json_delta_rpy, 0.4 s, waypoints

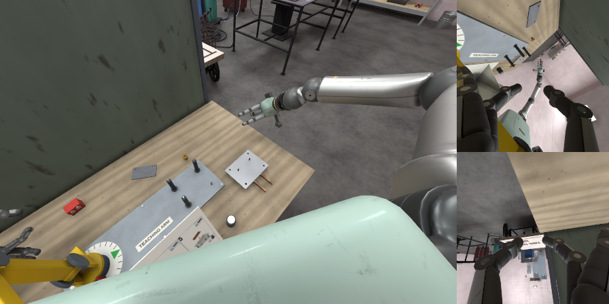R 678 -329 142, 63 24 -74, -34 94 2, 31, tips 0 -26 145, 23 102 129, 0 24 147, -23 102 129. L 362 481 235, 36 -88 -30, 74 7 67, 36, tips 0 27 145, 23 -98 133, 0 -27 146, -23 -98 133. Base. Camera 122 -19 702, 54 -16 -83, -28 -96 0

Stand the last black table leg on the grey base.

{"right": {"position": {"x": -0.1, "y": 0.0, "z": -0.1}, "rotation": {"roll": 0.1, "pitch": 0.0, "yaw": 0.0}, "thumb": {"thumb_x": 0.0, "thumb_y": 0.1, "thumb_z": -0.1}, "index": {"index_x": 0.0, "index_y": -0.1, "index_z": 0.1}, "middle": {"middle_x": 0.0, "middle_y": 0.1, "middle_z": -0.3}, "ring": {"ring_x": 0.0, "ring_y": -0.1, "ring_z": 0.1}}, "left": {"position": {"x": -105.5, "y": 26.6, "z": -22.1}, "rotation": {"roll": 6.1, "pitch": 10.0, "yaw": 0.1}, "thumb": {"thumb_x": 0.0, "thumb_y": 0.1, "thumb_z": 0.0}, "index": {"index_x": 0.0, "index_y": -4.6, "index_z": -4.6}, "middle": {"middle_x": 0.0, "middle_y": -0.1, "middle_z": -0.1}, "ring": {"ring_x": 0.0, "ring_y": -4.6, "ring_z": -4.7}}, "base": {"forward": 0.1, "left": 0.0, "turn_left": 0.0}}
